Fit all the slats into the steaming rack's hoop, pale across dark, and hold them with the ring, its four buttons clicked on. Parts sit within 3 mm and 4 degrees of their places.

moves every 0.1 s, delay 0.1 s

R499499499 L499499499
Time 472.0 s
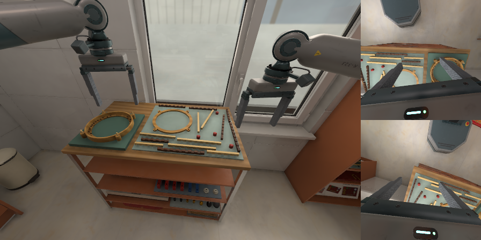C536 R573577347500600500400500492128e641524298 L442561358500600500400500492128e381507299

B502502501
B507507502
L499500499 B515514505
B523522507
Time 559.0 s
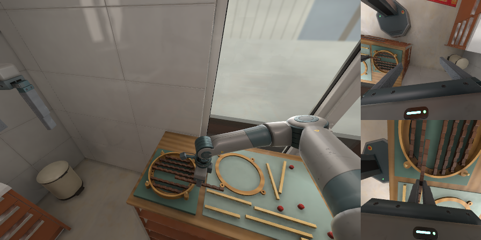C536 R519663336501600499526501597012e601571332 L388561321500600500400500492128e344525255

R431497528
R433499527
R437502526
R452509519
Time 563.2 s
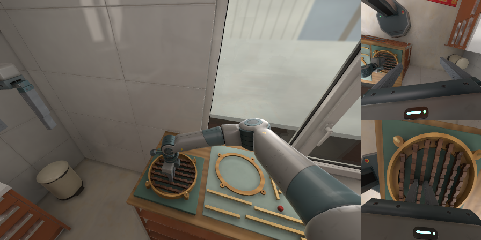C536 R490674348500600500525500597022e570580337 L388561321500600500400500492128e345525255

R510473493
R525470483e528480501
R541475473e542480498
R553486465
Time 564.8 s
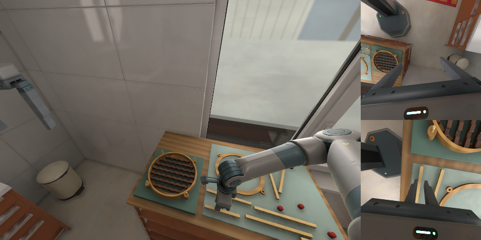C536 R547672310500600500525500597022e627576316 L388561321500600500400500492128e344525256

R503505498500501500500
hold
hold
hold
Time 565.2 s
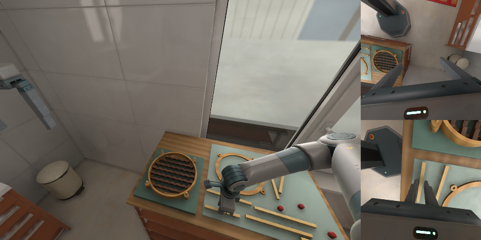C536 R548674310500600500526500597022e628577315 L388561321500600500400500492128e344525255

hold
hold
R500500499
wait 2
R501504499
R502509500500500499500
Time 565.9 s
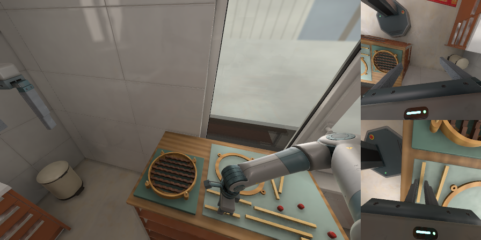C536 R548674310500600500526500597022e628577315 L388561321500600500400500492128e344525255

R503512500
R502511500
hold
hold
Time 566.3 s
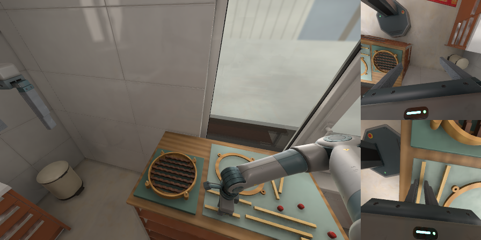C536 R549678310501600500526500597022e627579315 L388561321500600500400500492128e344525255

hold
hold
R501500499500499500479
hold
hold
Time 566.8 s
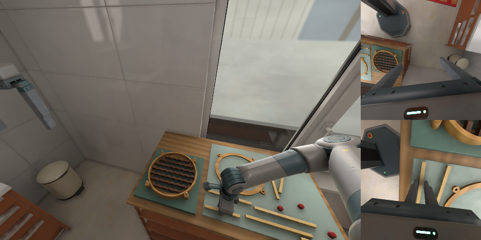C536 R549678310501600500526500597011e627580315 L388561321500600500400500492128e344525255

hold
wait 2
R500488499
R499477500
R493467507500495500500e495477510
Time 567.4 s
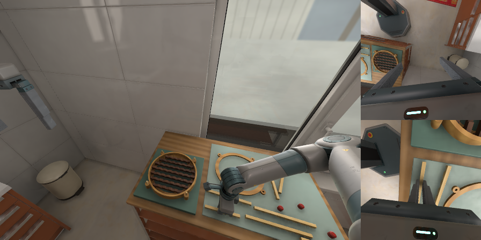C536 R549676310501600500525500597011e628578315 L388561321500600500400500492128e344525255

R486465515500489500500e489473516
R482471518500483500500e483475519
R482479519500479500500e481479518
R483486518500477500500
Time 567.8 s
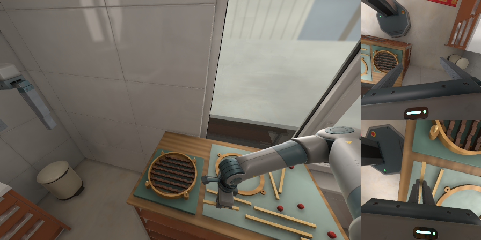C536 R544666314501600500513500599011e623571320 L388561321500600500400500492128e344525255

R484490517500476500500
R485492516500475500500
R485492517501475501500
R485493517500475501500
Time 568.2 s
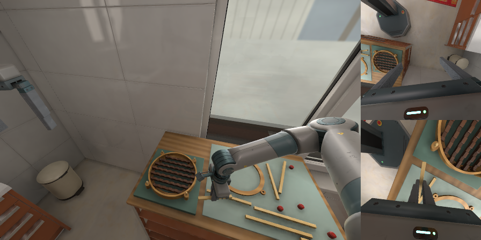C536 R539664320501600500486500599011e618567324 L388561321500600500400500492128e344525255

R484493517500475501500
R484493516500475500500e480487513
R485493516501476500500e480487512
R485493516501476500500
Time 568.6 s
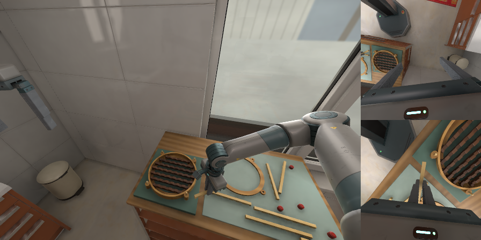C536 R534661325500600500459500591011e612563328 L388561321500600500400500492128e344525255

R485493517500476500500
R485493517500475500500
R485493517500475500500
R484493516500475500500
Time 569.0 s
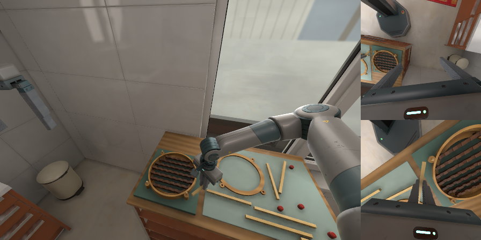C536 R528659332501600500433500574011e606559331 L388561321500600500400500492128e344525255

R484493516501475500500
R484494517501475500500
R485494517501476500500e481490508
R484495517500476500500
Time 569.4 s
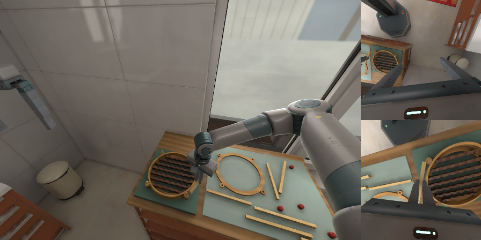C536 R523658337501600501417500556011e600557333 L388561321500600500400500492128e344525255

R483498519500476500500
R479506522500478500500
R477514525500482501500
R481521520500488501500
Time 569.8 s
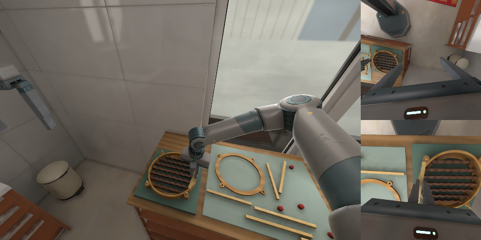C536 R517658343501600500406501533011e593557336 L388561321500600500400500492128e344525255

R489522513
R496516505
R500508501
R501503499501500500500
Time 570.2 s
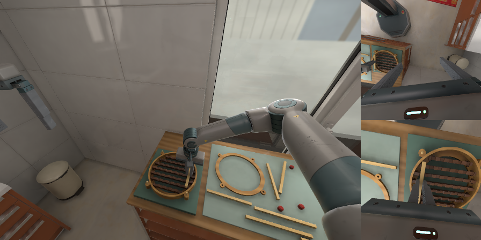C536 R513665348500600500403500525011e589561337 L388561321500600500400500492128e344525255

hold
hold
hold
R501500499
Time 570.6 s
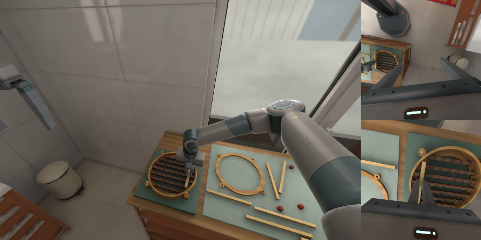C536 R513665348500600501403500525011e589561337 L388561321500600500400500492128e344525255

R501502498
R501504498
R501505498
R501506499
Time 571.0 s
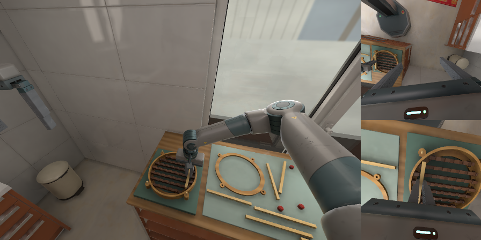C536 R513666348500600501403500525011e589562337 L388561321500600500400500492128e344525255

R501507499
R501507499
R501507499
R501507499
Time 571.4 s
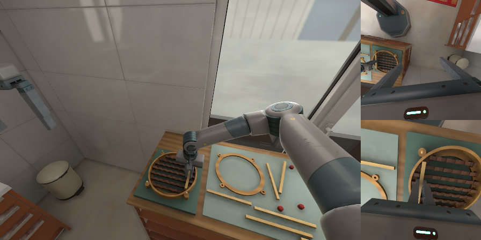C536 R513668348500600501403500525011e589563337 L388561321500600500400500492128e344525255

R501507499
R501505499
hold
hold
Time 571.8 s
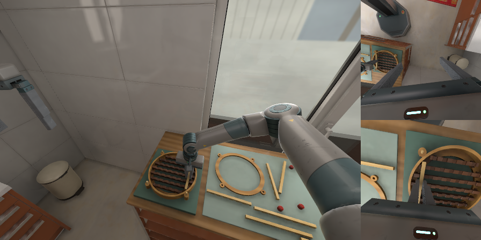C536 R513670348500600501403500525011e588564337 L388561321500600500400500492128e344525255

R501499500
hold
hold
R501498499
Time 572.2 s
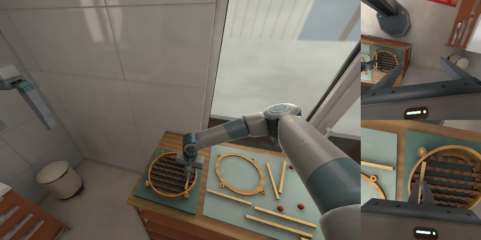C536 R513670348500600501403500525011e588564337 L388561321500600500400500492128e344525255

hold
hold
R501501499
R501503499
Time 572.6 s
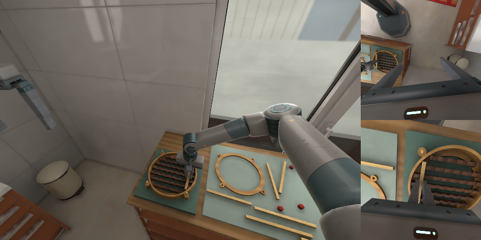C536 R513670348500600501403500525011e588564337 L388561321500600500400500492128e344525255

hold
hold
hold
R503501499
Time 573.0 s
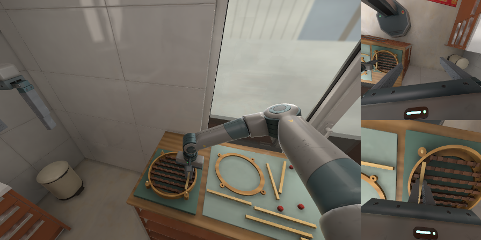C536 R513670348500600501403500526011e588565337 L388561321500600500400500492128e344525255

R504501499
R502501499
R500500500
R500500500
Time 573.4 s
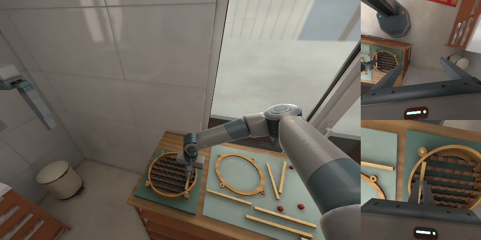C536 R513670348500600500403500526011e589565337 L388561321500600500400500492128e344525255

R501500499
hold
R502501499
hold
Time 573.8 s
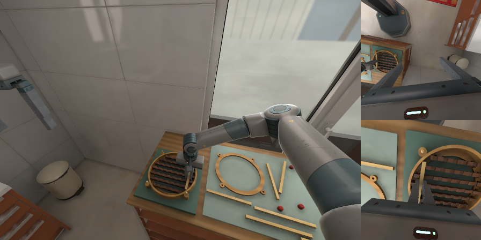C536 R513671348500600500403500525011e589565337 L388561321500600500400500492128e344525255

hold
R502501499501500500510
hold
R501500499
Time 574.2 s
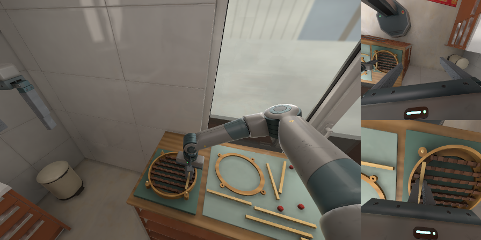C536 R513671348500600501403500526021e589565337 L388561321500600500400500492128e344525255

hold
R502494499500501500500
R504483498
R511477495500505500500
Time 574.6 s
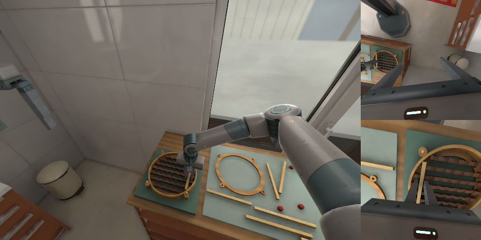C536 R514669347500600501404500526021e589564336 L388561321500600500400500492128e344525255

R522480489500512500500
R529488485500519500500
R530495486500524500500
R528499487500525500500
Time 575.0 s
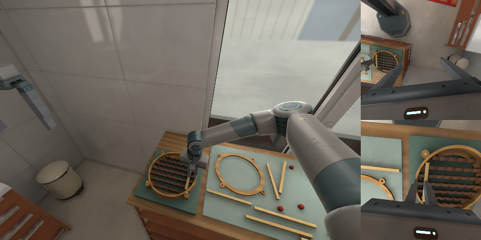C536 R521664344500600501409500542021e598561334 L388561321500600500400500492128e344525255

R525501488499526500500
R524502488499526500500e521502491
R524502488500526500500
R524502488500526500500
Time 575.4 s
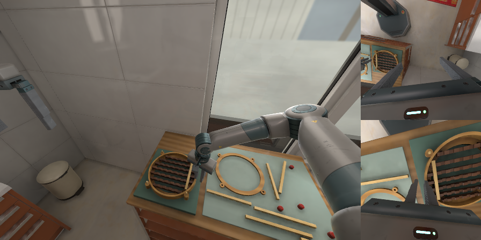C536 R528665341501600500423500564021e605562331 L388561321500600500400500492128e344525255

R525502487500526500500
R525502488500526500500
R525502488500526500500
R524502488500526500500
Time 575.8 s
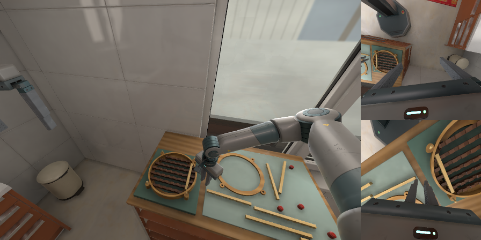C536 R535666338501600500445500583021e613564327 L388561321500600500400500492128e344525255

R524502488500526500500
R524502488500526500500
R525503488500526500500
R525503488500526500500e524502484
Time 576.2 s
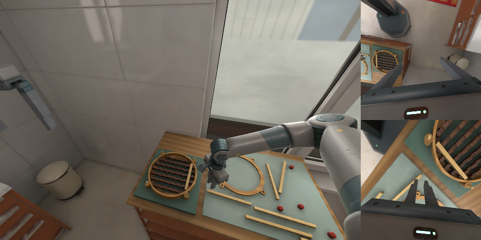C536 R544667334501600500475500597021e621566322 L388561321500600500400500492128e344525255

R524502488500525501500
R524502488500525500500
R524502489500526500500
R526504487500526500500
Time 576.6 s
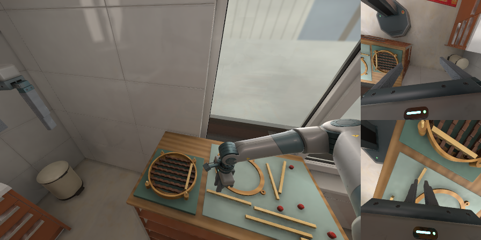C536 R551668331500600500499500600021e628567316 L388561321500600500400500492128e344525255

R531507485500525500500
R530511486500521500500
R524516488500514500500
R515516492
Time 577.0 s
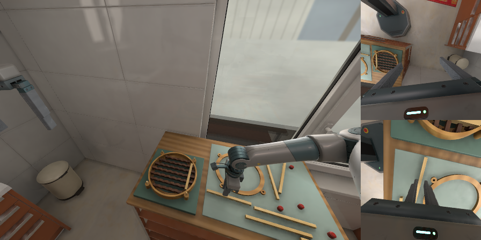C536 R560670327500600500526500597021e636570309 L388561321500600500400500492128e344525255

R508511496
hold
hold
hold
